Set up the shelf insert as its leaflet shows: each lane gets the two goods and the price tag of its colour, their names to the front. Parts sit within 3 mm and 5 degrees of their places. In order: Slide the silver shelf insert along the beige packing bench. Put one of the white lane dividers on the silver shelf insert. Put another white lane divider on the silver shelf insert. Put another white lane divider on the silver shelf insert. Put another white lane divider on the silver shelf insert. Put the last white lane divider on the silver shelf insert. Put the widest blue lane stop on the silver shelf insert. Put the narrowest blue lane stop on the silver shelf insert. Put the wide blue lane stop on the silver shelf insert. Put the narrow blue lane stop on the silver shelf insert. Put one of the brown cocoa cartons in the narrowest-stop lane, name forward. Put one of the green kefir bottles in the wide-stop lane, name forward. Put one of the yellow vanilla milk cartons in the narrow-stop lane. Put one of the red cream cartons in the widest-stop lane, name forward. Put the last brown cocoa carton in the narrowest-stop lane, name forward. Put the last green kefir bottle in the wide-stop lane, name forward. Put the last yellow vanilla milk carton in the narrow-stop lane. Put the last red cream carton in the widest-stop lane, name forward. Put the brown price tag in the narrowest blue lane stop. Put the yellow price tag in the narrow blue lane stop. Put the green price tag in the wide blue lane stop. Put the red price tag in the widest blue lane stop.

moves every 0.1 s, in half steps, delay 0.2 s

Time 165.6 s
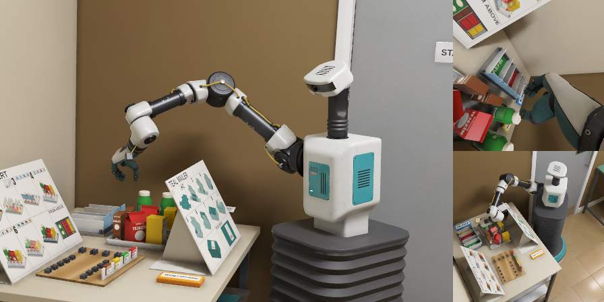C508 R421603766517585551405501531034t515522624i524571625m506571625r490540566l479539559e496525775

B498496515
hold
hold
hold
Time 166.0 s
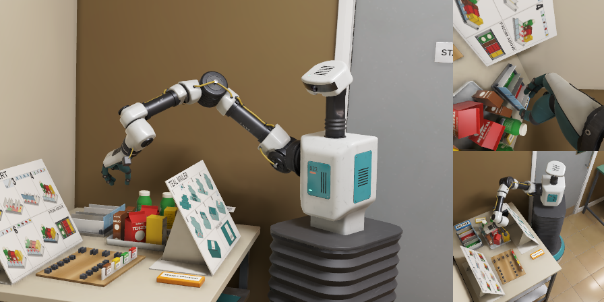C508 R417603752511584553402500520034t515522624i524571625m506571625r490540566l479539559e490525769

hold
R505522504
R506546506498500501500
R506566506
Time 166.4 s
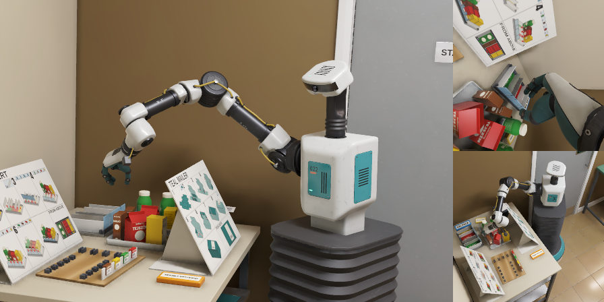C508 R417603752511584552402500521034t515522624i524571625m506571625r490540566l479539559e490525769

R506566501
R507560500
R506548498
R504528500
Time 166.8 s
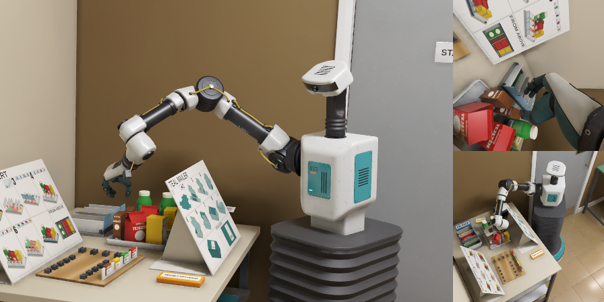C508 R418616753511585552402501521034t515522624i524571625m506571625r490540566l479539559e487530767

hold
R503496501
hold
R504500500
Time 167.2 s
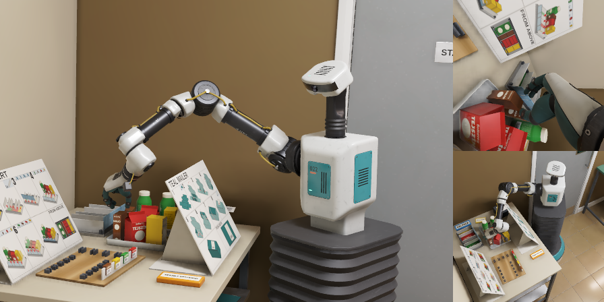C508 R418623753511585552402500521034t515522624i524571625m506571625r490540566l479539559e485532765

R503520501
R503540501
R502544499
R502534499
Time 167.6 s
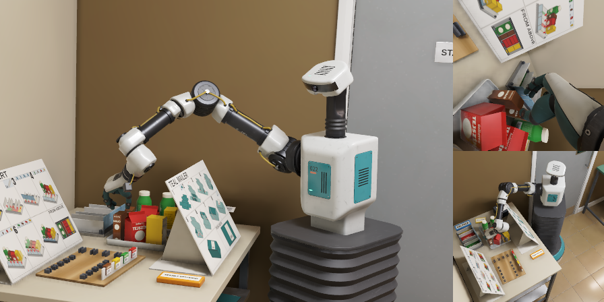C508 R418625753511585552402500521034t515522624i524571625m506571625r490540566l479539559e484533765

R504518500
hold
hold
hold
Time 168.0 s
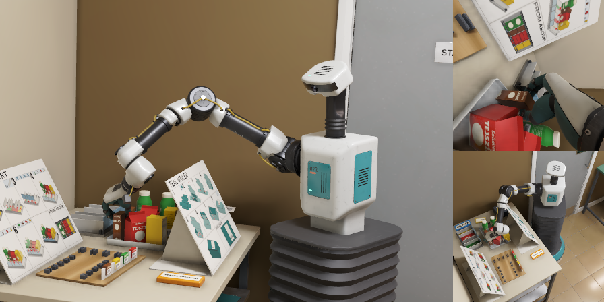C508 R418633753511585552402500521034t515522624i524571625m506571625r490540566l479539559e482537762

Rt500506500i500495500m500496500
hold
Rt500505500i500495500m500495500
R503496501t501500500i499500500m500495500
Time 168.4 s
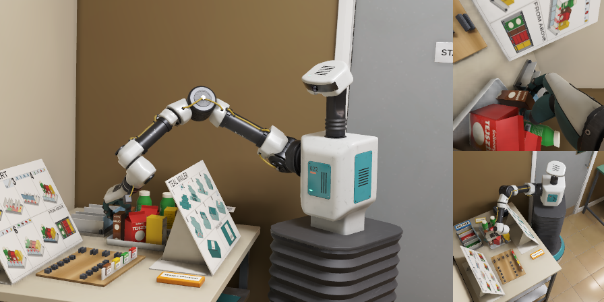C508 R418633753511585552402500520028t515525625i524568625m506569625r490540566l479539559e482537762

Rm500498500
Rt501508498i499496499r500500499
Rt501515496i499493498m500496498r500500497l500500498
Rt501519495i499491498m500493497
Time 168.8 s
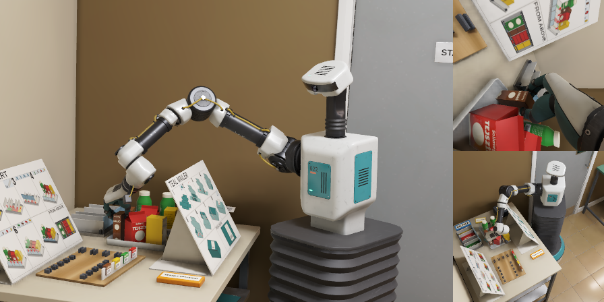C508 R418633753511585552402500520026t515525625i523567625m506566626r490540566l479539559e482537762

Rr500500497l501500497
Ri499491498r500500497
Rr500500497l501501498
Rr500500497l500500498
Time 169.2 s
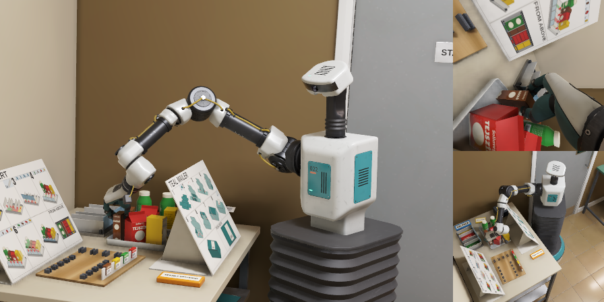C508 R418633753511585552402500521023t515528624i523566625m507566625r490540563l479540556e482537762

hold
R502492499r500501497l500500498
R502472499
R502448499498502501500
R497436499495516503500m499492497r499501498l500501498
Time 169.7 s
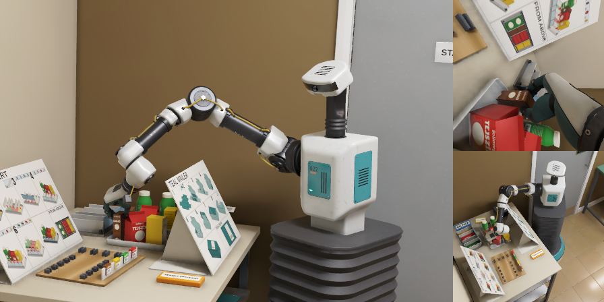C508 R418633753511585552402500521023t515528624i523566625m507566625r490540559l479540554e482537762

R491438501492528503500
R487448501490536504500
R487458506489538502500r500502499l500501499
R490468511491538501500
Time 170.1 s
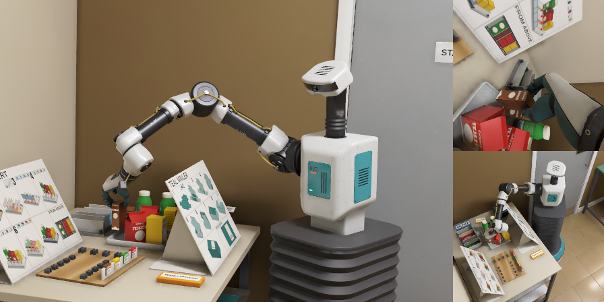C508 R417622753515587548405500531023t515528624i523566625m506566625r490541557l478541551e484533764

R493474514492538503500
R497480514492540503500
R498484511494540502500
R498488508494540502500
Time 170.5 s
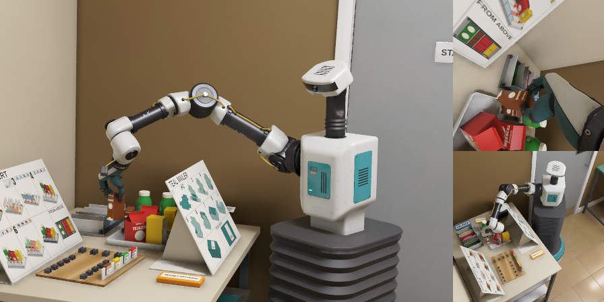C508 R415616754526590536417502556023t515528624i523566625m506566625r490543556l478542551e483535763

R500490507494538502500
R502492506494538502500
R503494505496538500500
R506494501497540502500
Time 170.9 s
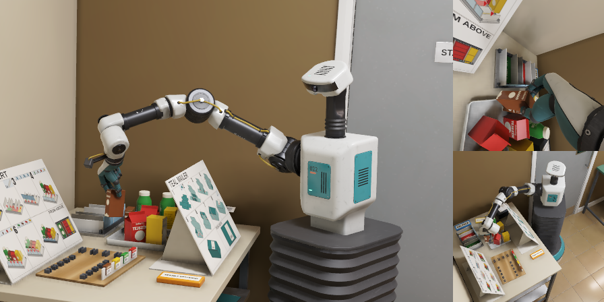C508 R414614756533592522437504577023t515528624i523566625m506566625r490543556l478542551e481539760

R505496497495540503500
R506496494493538504500
R507494493493538504500
R508494490493538504500
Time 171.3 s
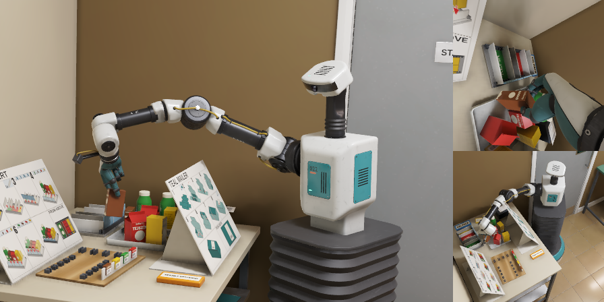C508 R414614755537593509461507592023t515528624i523566625m506566625r490543556l478542551e478545758

R509496487493540504500
R511496484493540504500
R511496481494538506500
R511496481492538505500
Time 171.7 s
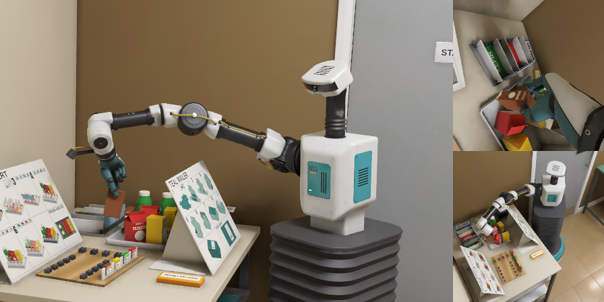C508 R415614753534594494488511599023t515528624i523566625m506566625r490543556l478542551e477550756

R514496481492538505500
R515498483490538504500
R514498481492538503500
R515500483491540501500
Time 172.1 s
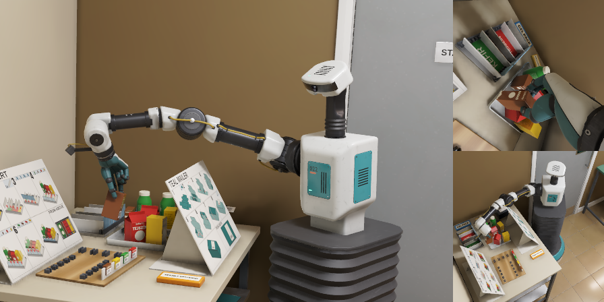C508 R416614748526594479519517597023t515528624i523566625m506566625r490543556l478542551e476553757

R515502483491540501500
R516502488490540499500
R515504490492538498500
R516504495492538495500
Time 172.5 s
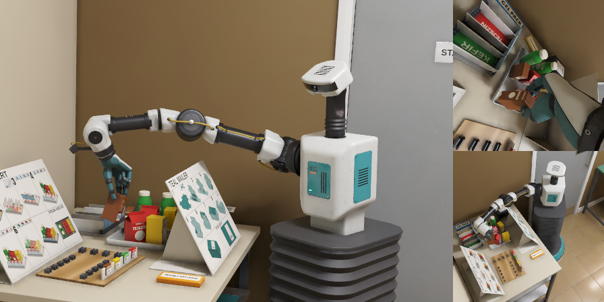C508 R417615744518593468543522588023t515528624i523566625m506566625r490543556l478542551e475555758

R515504498492538495500
R513504501492538495500
R511502502493538493500
R509500506493538493500
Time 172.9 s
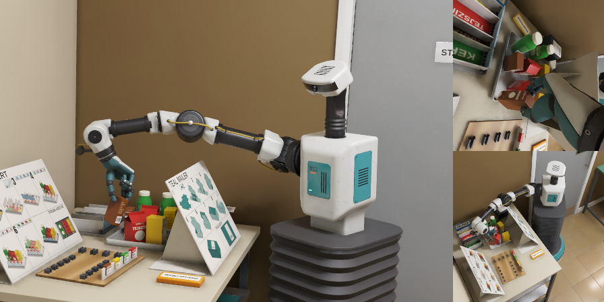C508 R419617742510591459566525571023t515528624i523566625m506566625r490543556l478542551e475556762

R508498509493538493500
R508496512493538493500
R506494513495538492500
R502492515495538492500
